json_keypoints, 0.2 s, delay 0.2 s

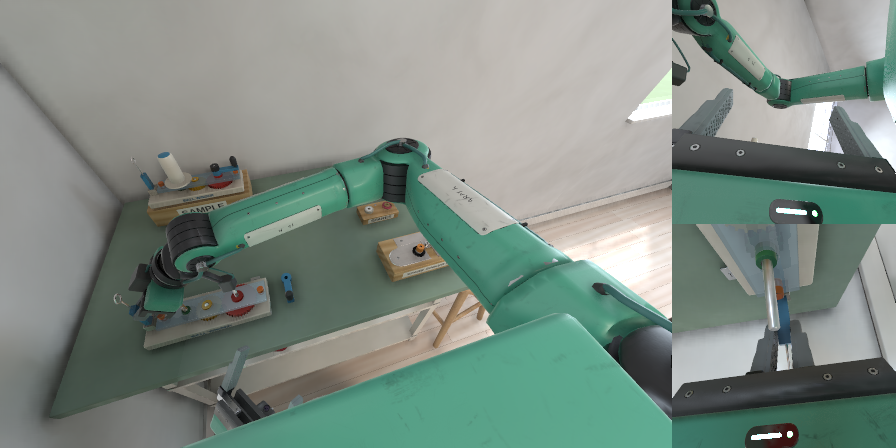R 422 263 87, 0 71 -70, -100 -1 -1, 15. L 239 56 97, 48 -52 70, -80 -59 11, 110. Base. Head -17 48. Camera 128 -22 546, 64 -20 -74, -29 -96 0
{"right": {"points": [422.3, 177.3, 171.7, 439.7, 262.8, 87.4, 404.9, 262.6, 87.3]}, "left": {"points": [181.0, 118.2, 12.2, 186.8, 17.1, 103.7, 290.7, 94.0, 89.8]}, "base": [0.0, 0.0, 0.000], "head": [-0.296, 0.838]}

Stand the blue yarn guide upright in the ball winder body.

{"right": {"points": [422.3, 177.7, 162.4, 432.3, 263.2, 78.1, 412.0, 263.0, 78.0]}, "left": {"points": [180.9, 118.3, 12.4, 186.7, 17.1, 103.7, 290.5, 94.1, 89.9]}, "base": [0.0, -0.1, 0.000], "head": [-0.293, 0.839]}
